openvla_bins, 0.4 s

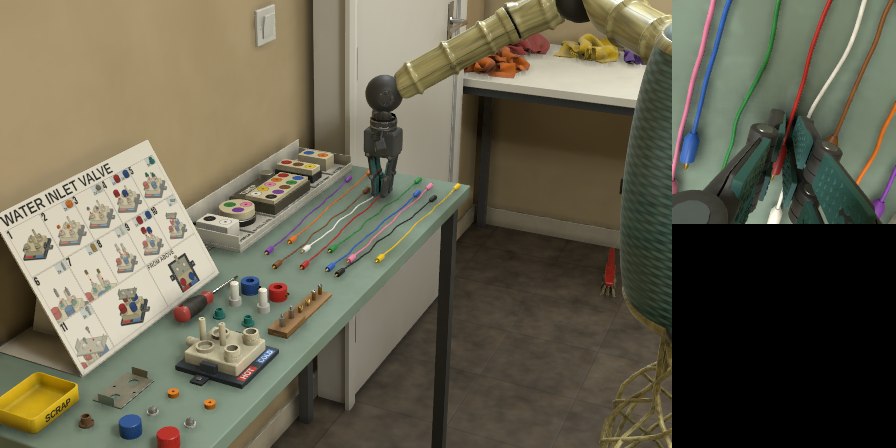R 110 -88 2354, 0 91 41, -91 -17 37, 10. Base. Camera 906, 0 -91 -41

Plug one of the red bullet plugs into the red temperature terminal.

111 90 119 144 153 173 1 128 128 128
